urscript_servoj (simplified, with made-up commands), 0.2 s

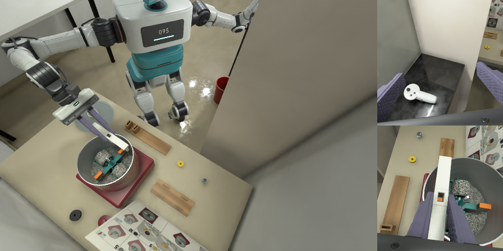R joints 108 88 -89 111 -78 70 -6, 486 -372 1023, 53 31 -79, 50 -86 0, 24. L joints -5 66 61 119 -74 91 -5, 393 392 1137, 72 -46 -52, -50 -86 6, 128. Torso joints 301. Base. Camera 854 -280 1627, -40 29 -87, 45 89 8
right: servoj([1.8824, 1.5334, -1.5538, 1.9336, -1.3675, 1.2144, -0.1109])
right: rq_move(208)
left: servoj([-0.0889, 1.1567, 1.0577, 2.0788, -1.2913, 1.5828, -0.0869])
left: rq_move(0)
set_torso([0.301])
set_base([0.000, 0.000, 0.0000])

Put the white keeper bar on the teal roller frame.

right: servoj([1.8613, 1.4929, -1.5577, 1.8387, -1.3590, 1.2028, -0.1660])
right: rq_move(255)
set_base([0.000, 0.000, 0.0002])
